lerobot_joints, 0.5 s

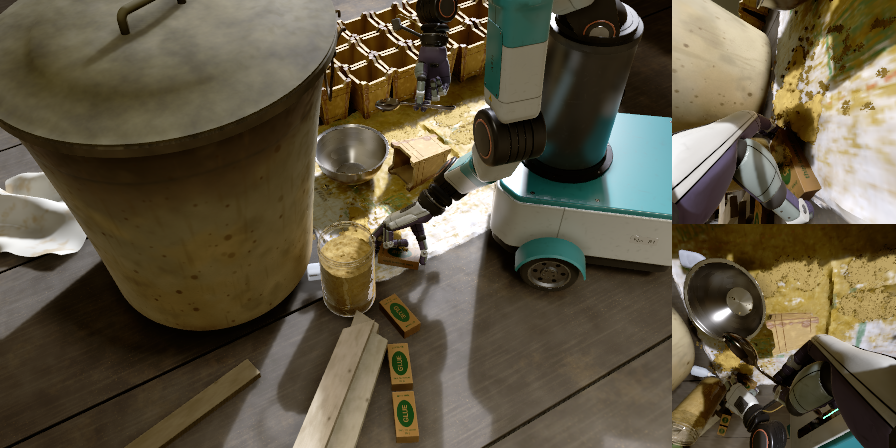R joints 49 59 -91 108 60 -20 140, 318 -106 226, 3 95 -30, -10 -30 -95, 0, tips 15 41 121, 23 54 121, 6 56 122, -8 29 64, -17 31 56. L joints 21 14 -62 56 -55 -61 89, 321 177 20, 0 50 -87, -100 1 0, 93, tips 15 9 122, 24 -103 119, 6 -103 123, -9 -31 78, -19 -32 71. Torso joints 5. Camera 183 1193 1204, 18 -67 -72, -98 -22 -4
{"right_j1.pos": 48.9, "right_j2.pos": 59.1, "right_j3.pos": -91.0, "right_j4.pos": 107.6, "right_j5.pos": 60.2, "right_j6.pos": -20.5, "right_j7.pos": 139.6, "right_grip.pos": 0, "right_thumb_x.pos": 15.1, "right_thumb_y.pos": 41.3, "right_thumb_z.pos": 121.0, "right_index_x.pos": 23.4, "right_index_y.pos": 53.7, "right_index_z.pos": 120.8, "right_middle_x.pos": 6.4, "right_middle_y.pos": 55.5, "right_middle_z.pos": 122.4, "right_ring_x.pos": -7.9, "right_ring_y.pos": 29.0, "right_ring_z.pos": 64.0, "right_little_x.pos": -17.2, "right_little_y.pos": 30.9, "right_little_z.pos": 56.3, "left_j1.pos": 21.1, "left_j2.pos": 14.3, "left_j3.pos": -62.0, "left_j4.pos": 56.0, "left_j5.pos": -54.7, "left_j6.pos": -61.2, "left_j7.pos": 89.2, "left_grip.pos": 100, "left_thumb_x.pos": 15.0, "left_thumb_y.pos": 8.6, "left_thumb_z.pos": 121.7, "left_index_x.pos": 23.9, "left_index_y.pos": -102.8, "left_index_z.pos": 119.3, "left_middle_x.pos": 6.1, "left_middle_y.pos": -103.4, "left_middle_z.pos": 122.5, "left_ring_x.pos": -8.6, "left_ring_y.pos": -31.4, "left_ring_z.pos": 78.1, "left_little_x.pos": -18.6, "left_little_y.pos": -32.1, "left_little_z.pos": 70.5, "t1.pos": 5.4}

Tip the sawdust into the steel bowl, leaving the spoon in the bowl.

{"right_j1.pos": 48.9, "right_j2.pos": 59.0, "right_j3.pos": -90.9, "right_j4.pos": 107.7, "right_j5.pos": 60.0, "right_j6.pos": -20.6, "right_j7.pos": 139.7, "right_grip.pos": 0, "right_thumb_x.pos": 17.2, "right_thumb_y.pos": 51.7, "right_thumb_z.pos": 116.6, "right_index_x.pos": 21.8, "right_index_y.pos": 45.8, "right_index_z.pos": 117.9, "right_middle_x.pos": 5.9, "right_middle_y.pos": 52.0, "right_middle_z.pos": 120.6, "right_ring_x.pos": -8.2, "right_ring_y.pos": 29.2, "right_ring_z.pos": 63.1, "right_little_x.pos": -17.0, "right_little_y.pos": 31.0, "right_little_z.pos": 57.4, "left_j1.pos": 21.0, "left_j2.pos": 14.3, "left_j3.pos": -62.0, "left_j4.pos": 56.1, "left_j5.pos": -54.7, "left_j6.pos": -61.3, "left_j7.pos": 89.2, "left_grip.pos": 81, "left_thumb_x.pos": 14.9, "left_thumb_y.pos": -2.9, "left_thumb_z.pos": 123.1, "left_index_x.pos": 23.2, "left_index_y.pos": -81.3, "left_index_z.pos": 123.5, "left_middle_x.pos": 6.0, "left_middle_y.pos": -95.0, "left_middle_z.pos": 123.5, "left_ring_x.pos": -8.6, "left_ring_y.pos": -30.9, "left_ring_z.pos": 75.6, "left_little_x.pos": -17.1, "left_little_y.pos": -31.6, "left_little_z.pos": 68.0, "t1.pos": 5.5}
